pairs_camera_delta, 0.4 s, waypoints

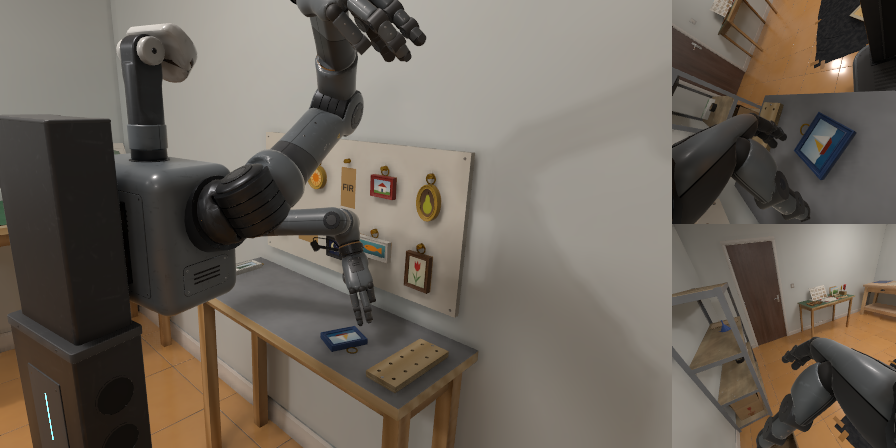R 73 -214 542, 68 68 25, 8 27 -96, 96, tips 17 -10 123, 29 104 124, 6 104 124, -13 40 66. L 60 214 1162, 18 87 46, -19 -43 88, 89, tips 17 6 123, 28 -100 125, 6 -99 124, -13 -40 67. Base. Camera 596, 2 -96 -26

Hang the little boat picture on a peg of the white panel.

R: position x=+0 y=+0 z=+0 thumb thumb_x=+0 thumb_y=+0 thumb_z=+0 index index_x=+0 index_y=+0 index_z=+0 middle middle_x=+0 middle_y=+0 middle_z=+0 ring ring_x=+0 ring_y=+0 ring_z=+0 | L: position x=-4 y=+55 z=+3 rotation rx=-13.1 ry=-15.5 rz=+7.0 grip=-1 thumb thumb_x=+0 thumb_y=+0 thumb_z=+0 index index_x=+0 index_y=+0 index_z=+0 middle middle_x=+0 middle_y=+1 middle_z=+0 ring ring_x=+0 ring_y=+0 ring_z=+0 | base forward=+0 left=+0 turn_left=+0.0
